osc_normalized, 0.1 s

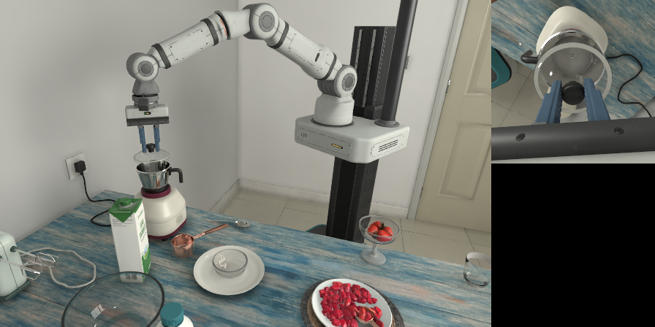R 761 -101 265, 1 -1 -100, 94 -34 1, 25. Camera 1085 751 586, -57 -72 -39, -79 62 1

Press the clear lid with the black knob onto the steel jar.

[0.010, 0.029, -0.033, 0.000, 0.000, 0.000, 1.00]
